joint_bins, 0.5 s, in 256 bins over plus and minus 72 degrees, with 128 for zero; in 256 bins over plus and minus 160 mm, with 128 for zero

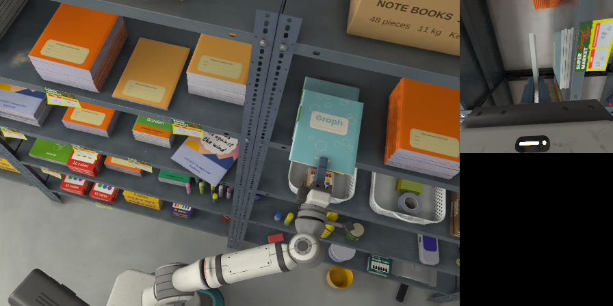R joints 67 8 57 83 68 26, 444 -381 1469, 100 0 6, 6 0 -100, 6. Torso joints 306. Camera -23 -230 2345, 44 8 -89, 25 -97 4

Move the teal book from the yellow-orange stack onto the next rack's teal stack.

124 130 127 125 125 129 1 128
